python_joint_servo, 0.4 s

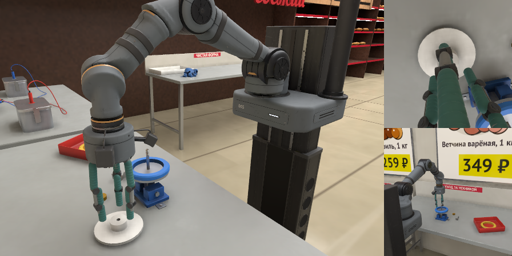R joints -32 36 56 76 -15 57 -48, 646 52 57, 0 0 -100, 48 -87 0, 54. Torso joints 821. Base. Camera 832 564 444, -58 -74 -34, -79 62 1
arm.servo_j([-0.564, 0.634, 0.974, 1.319, -0.264, 0.992, -0.841])
arm.gripper.move(0.054)
torso.move(0.821)
base.move(0.000, 0.000, 0.000)

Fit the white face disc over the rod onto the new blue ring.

arm.servo_j([-0.600, 0.682, 1.047, 1.292, -0.247, 0.937, -0.837])
